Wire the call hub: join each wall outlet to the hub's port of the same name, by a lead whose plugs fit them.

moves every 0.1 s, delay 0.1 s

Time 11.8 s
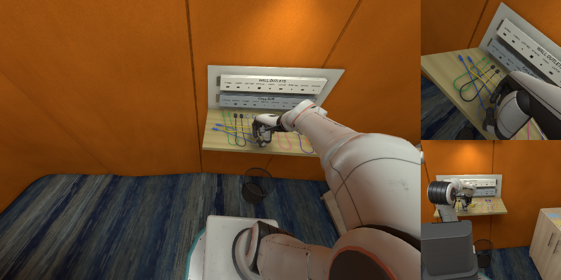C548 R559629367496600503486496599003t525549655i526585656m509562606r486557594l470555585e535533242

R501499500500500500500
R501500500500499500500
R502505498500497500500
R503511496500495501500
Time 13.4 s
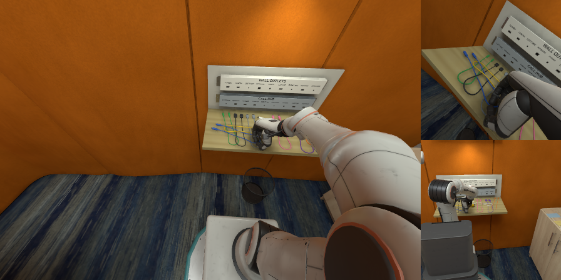C548 R560634366495600503480496598000t525556655i526578657m509561606r486557594l470555585e535532245

Rt500505499i500494499
Rt500506499i501494498
Rt500504497i501495497m500501499r500500499l500500499
Rt501508496i502492496m500500496r500500496l501501497
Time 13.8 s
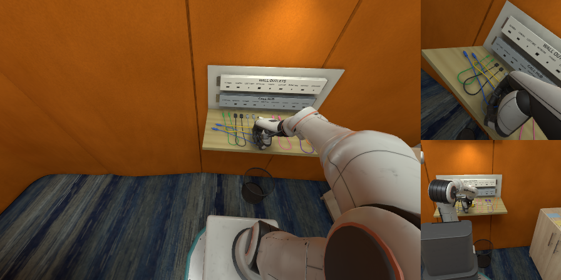C548 R560634366495600503480496598000t524557656i526576658m509561606r486557594l470555585e535532245

Rt501511494i502489494m500499495l501501496
Rm500500495r500500496l501501496
Rm500500495r500500496l501501496
Rm500500496r500500496
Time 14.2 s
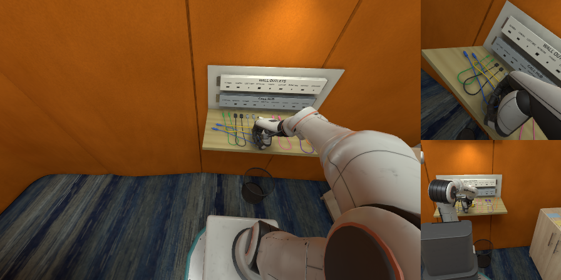C548 R560634366495600503480496598000t525558655i527574657m509561599r486557589l470556580e535532245

R500497500499500499500m500500496r500501496l500501497
R499491502498500497500m500500496r500501496l500501497
R499484503498500497500m500500496r500501496l500501497
R498480503499500498500m500500496r499501496l500501497
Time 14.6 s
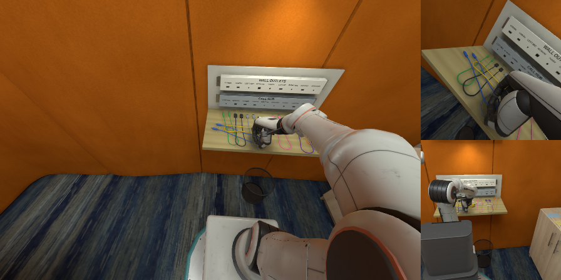C548 R560632366498600501480499598000t525558655i527574657m509562594r486558584l470558576e535532244

R496477504499500498500m500501497l500501497
R494471506499501499500m500502498r499502498l500501498
R492466507500502500500m500502498
R490463509500502500500r500502499
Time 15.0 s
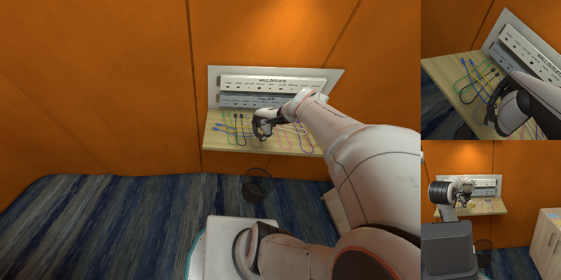C548 R558622368500600500481500598000t525558655i527574657m509563590r486559580l469559573e535533242

R488463510500502500500r500502499
R487463510500503500500
R487462510500503500500
R487462510500502501500
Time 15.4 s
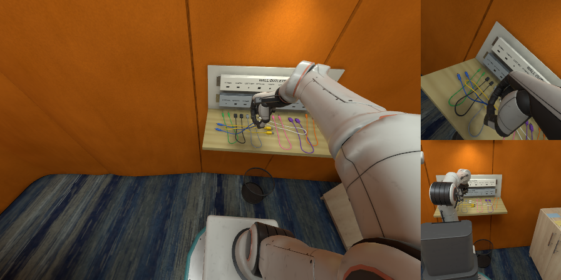C548 R552604373500600500485500599000t525558655i527574657m509564589r486561579l469559572e536533240

R487464510500502501500
R488465510500503500500
R488466509500503500500
R488466509500503501500
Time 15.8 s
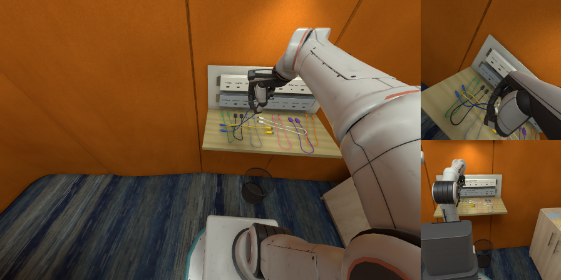C548 R546589377500600500489500599000t525558655i527574657m509564589r486561579l469559572e538532242

R489468509500503501500
R491474508500502500500
R494481505500502500500
R497491502
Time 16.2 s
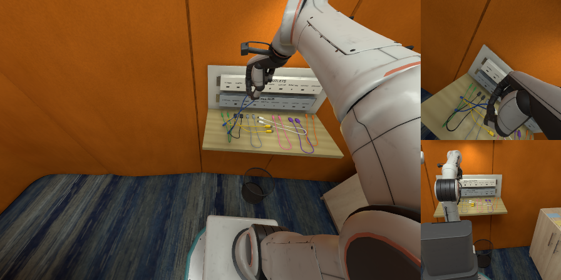C548 R542576381500600499493501600000t525558655i527574657m509564589r486561579l469559572e540532246

hold
hold
hold
R501499499
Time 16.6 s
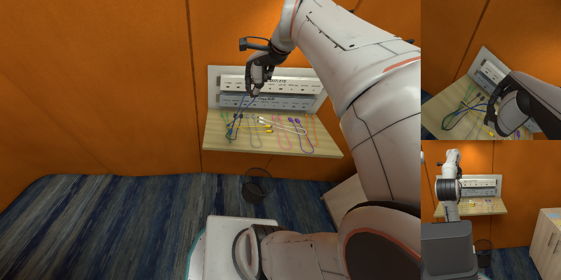C548 R541575381500600499494501600000t525558655i527574657m509564589r486561579l469559572e540532247

hold
hold
hold
hold
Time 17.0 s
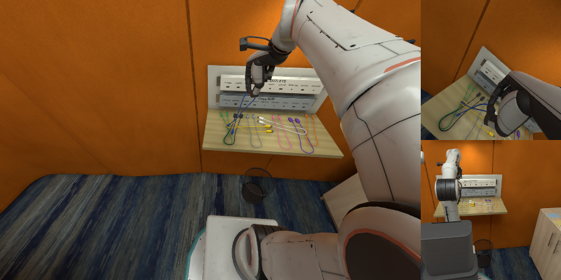C548 R541575381500600499494501600000t525558655i527574657m509564589r486561579l469559572e540532247

R499490503501502500500
R497480506501505500500
R497475507500506500500
R499475507500507500500
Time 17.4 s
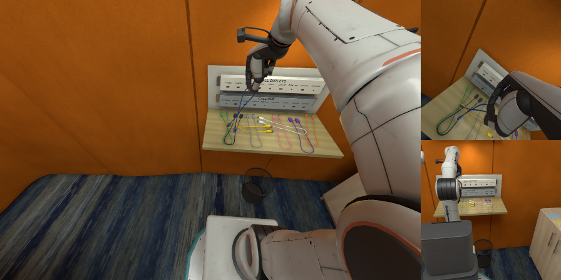C548 R540569383499600500499500600000t525558655i527574657m509564589r486561579l469559572e541531249

R503474505500509500500
R508474502500510500500
R510478500500510500500
R510483499500508500500
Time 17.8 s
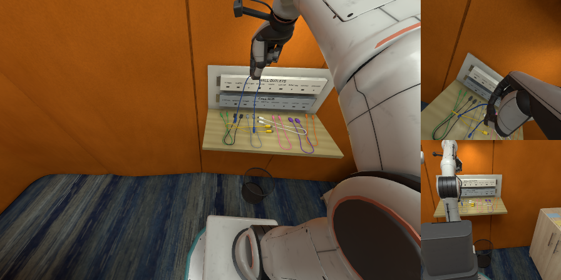C548 R542558385499600500512500599000t525558655i527574657m509564589r486561579l469559572e541531254

R506490499500504500500
hold
hold
hold
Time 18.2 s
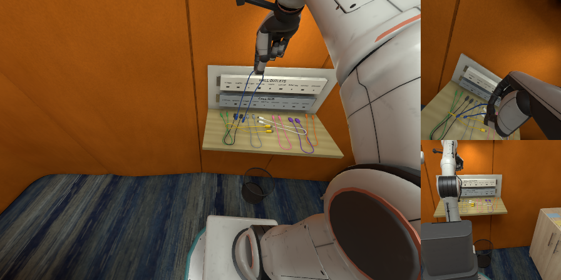C548 R544555385499600500518500598000t525558655i527574657m509564589r486561579l469559572e541531255

hold
hold
hold
hold
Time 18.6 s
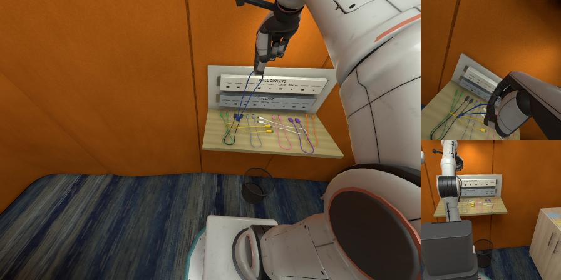C548 R544555385499600500518500598000t525558655i527574657m509564589r486561579l469559572e541531255

hold
hold
hold
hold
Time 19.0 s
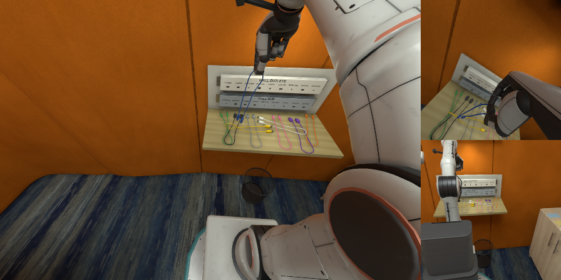C548 R544555385499600500518500598000t525558655i527574657m509564589r486561579l469559572e541531255

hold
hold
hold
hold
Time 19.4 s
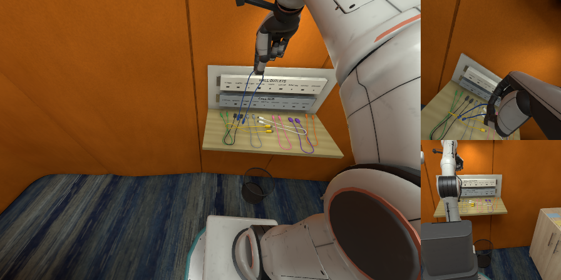C548 R544555385499600500518500598000t525558655i527574657m509564589r486561579l469559572e541531255

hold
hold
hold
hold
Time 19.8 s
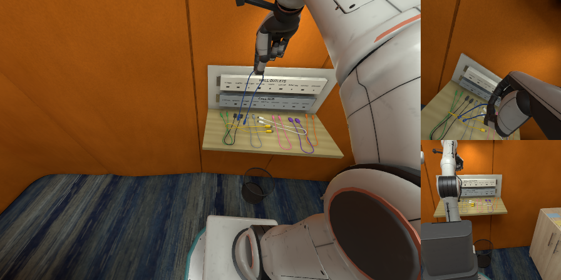C548 R544555385499600500518500598000t525558655i527574657m509564589r486561579l469559572e541531255

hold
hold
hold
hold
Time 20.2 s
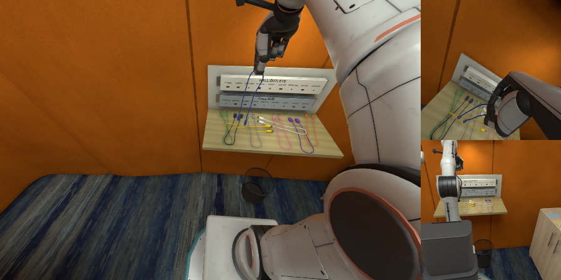C548 R544555385499600500518500598000t525558655i527574657m509564589r486561579l469559572e541531255

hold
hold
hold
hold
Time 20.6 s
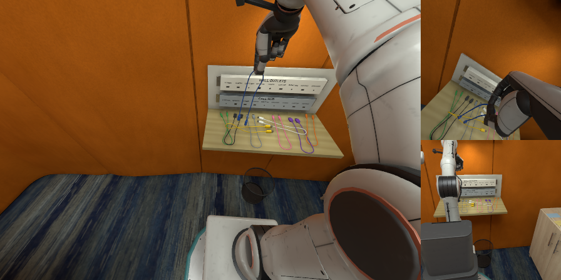C548 R544555385499600500518500598000t525558655i527574657m509564589r486561579l469559572e541531255

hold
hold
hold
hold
R515501497500505500500
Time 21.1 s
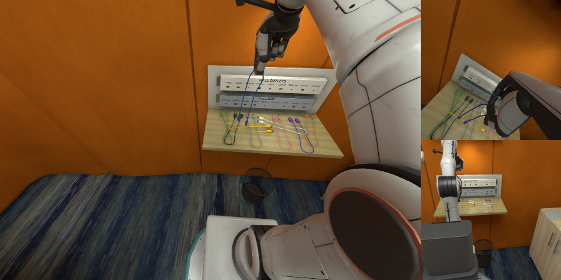C548 R544555385499600500518500598000t525558655i527574657m509564589r486561579l469559572e541531255

R529503495500510500500
R534505495500512500500
R533505495500512500500
R533505495500512499500
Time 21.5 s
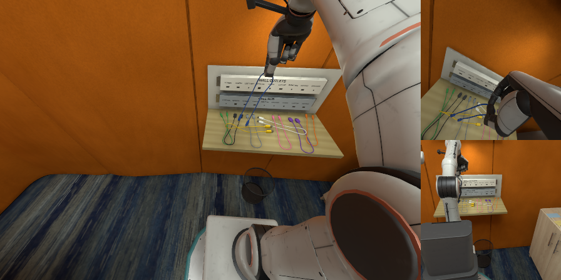C548 R556557383499600500531500595000t525558655i527574657m509564589r486561579l469559572e541531254

R532506495500511499500
R532508495500511499500
R533508495500511499500
R533509495500511499500
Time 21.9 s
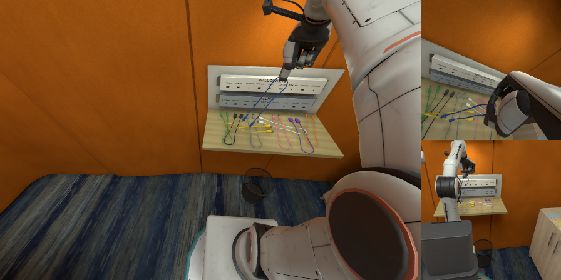C548 R568560382499600500545500589000t525558655i527574657m509564589r486561579l469559572e540531253

R530511495499509499500
R518515495499505499500
R506518495498502499500
R499519493497500500500
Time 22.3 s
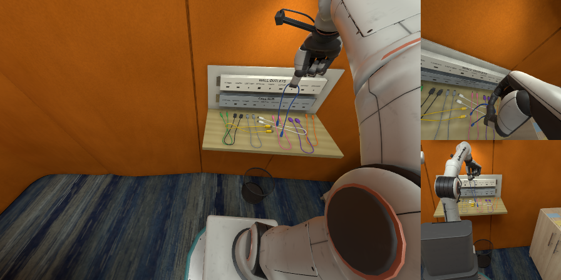C548 R580566379499600499557501582000t525558655i527574657m509564589r486561579l469559572e540531253

R498519490496500500500
R499519487494500500500
R499519485493500500500
R498522482492500500500
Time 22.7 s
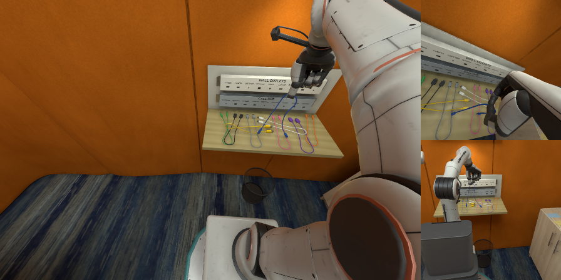C548 R580575374499600492557507582000t525558655i527574657m509564589r486561579l469559572e539531251

R498524477491500500500
R498527470490500501500
R498529464490500501500
R498531463491500501500
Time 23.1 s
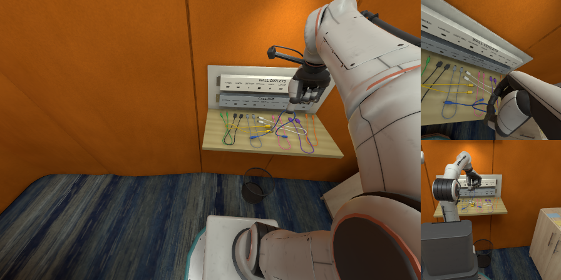C548 R578586362498598479557519580000t525558655i527574657m509564589r486561579l469559572e538532248

R497533463491500501500
R498534465490500500500
R498535465490500500500
R498535467491500501500
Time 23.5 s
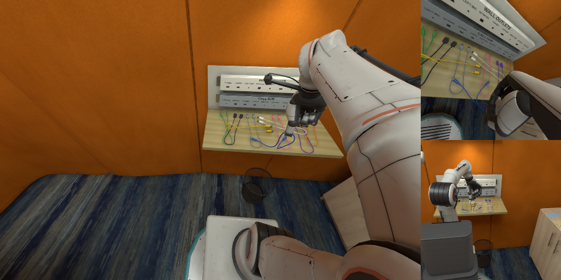C548 R577601346497594466556530577000t525558655i527574657m509564589r486561579l469559572e536533240

R498536467492500501500
R498536469492499500500
R497536470493499500500
R498536473495500500500
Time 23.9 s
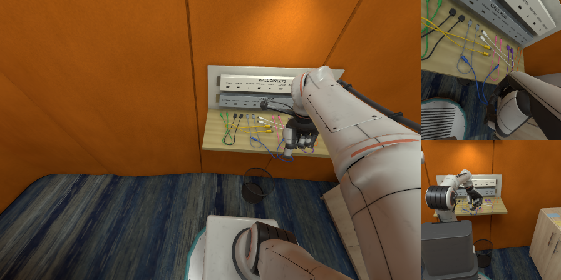C548 R576615333496590457556538574000t525558655i527574657m509564589r486561579l469559572e534535234

R499535477497500500500
R499535482497500500500
R499533486498500500500
R499530490
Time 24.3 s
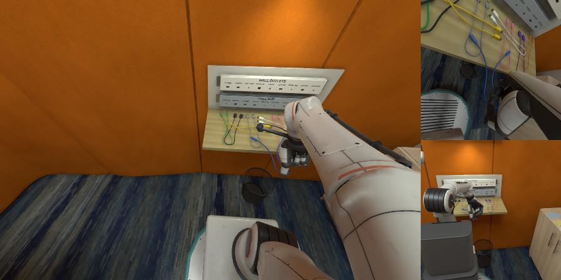C548 R575632321496587451555543571000t525558655i527574657m509564589r486561579l469559572e532536231

R499524494500500500500
R500514498
hold
hold
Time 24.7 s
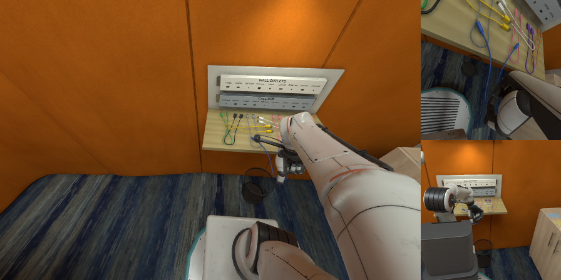C548 R575641319495586450555544571000t525558655i527574657m509564589r486561579l469559572e532535232

R500499500
R500497501
R501488506
R501476513501500500500
